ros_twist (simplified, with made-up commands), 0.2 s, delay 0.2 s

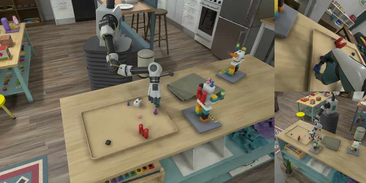R 445 -647 31, 0 0 -100, 11 -99 0, 7, tips 15 33 124, 16 65 125, 7 44 63, -10 41 57, -21 40 52. Base. Camera 448 -1549 833, -11 78 -62, 99 13 -1

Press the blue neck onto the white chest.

twist: {linear: {x: 0.067, y: -0.015, z: 0.212}, angular: {x: -0.06, y: -0.05, z: 0.04}}
gripper: {position: 0.000}
thumb: {thumb_x: 0.000, thumb_y: 0.000, thumb_z: 0.000}
index: {index_x: 0.000, index_y: 0.000, index_z: 0.000}
middle: {middle_x: 0.000, middle_y: 0.000, middle_z: 0.000}
ring: {ring_x: 0.000, ring_y: 0.000, ring_z: 0.000}
little: {little_x: 0.000, little_y: 0.000, little_z: 0.000}
cmd_vel: {linear: {x: 0.000, y: 0.000}, angular: {z: 0.00}}
